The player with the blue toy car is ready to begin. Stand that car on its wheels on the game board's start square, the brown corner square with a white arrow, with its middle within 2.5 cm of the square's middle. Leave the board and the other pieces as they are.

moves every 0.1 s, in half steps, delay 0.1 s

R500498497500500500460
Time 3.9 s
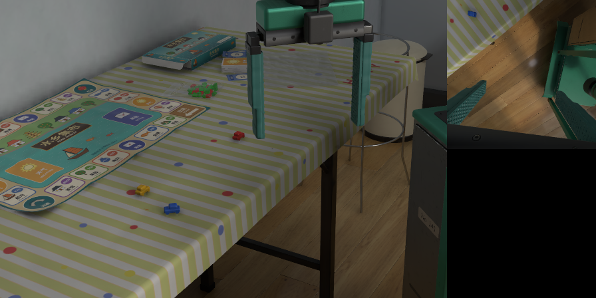C526 R527608479500600500597500522128e584513545

R489504502500492500460
R476508510500482500460
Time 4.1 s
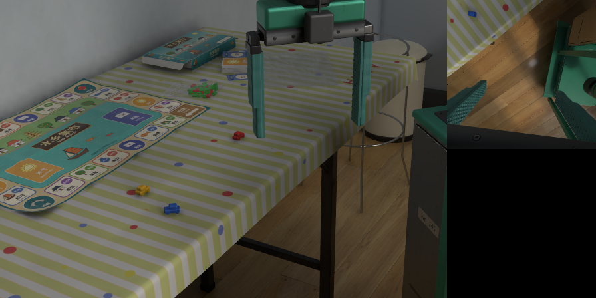C526 R527608479500600500597500523128e584513545

R461514517500472500500
R452520523500466500460
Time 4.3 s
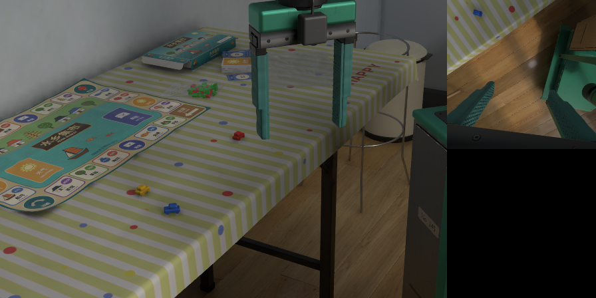C526 R524609481500600500595500531088e584513545

R445524527500462500460
R441524529502462501460
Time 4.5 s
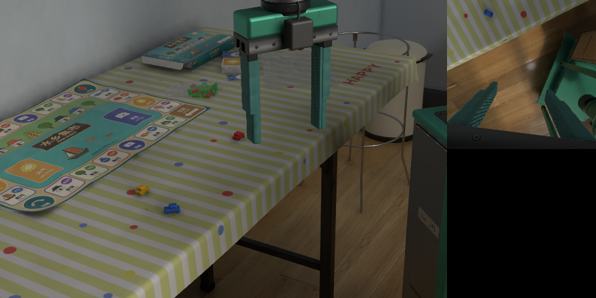C526 R518612484500600500590500544088e582514545

R443524529502462501460
R442528528500462500500
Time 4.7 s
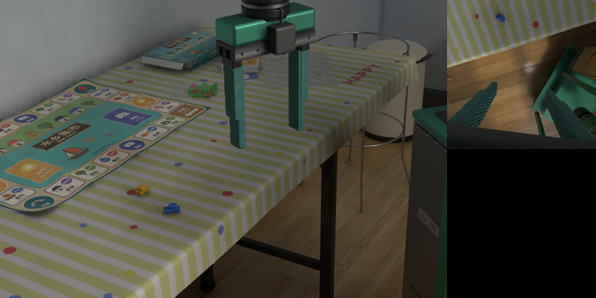C526 R512614488500600500582500557074e581516544

R445528527500464500487
R445530527500462500500
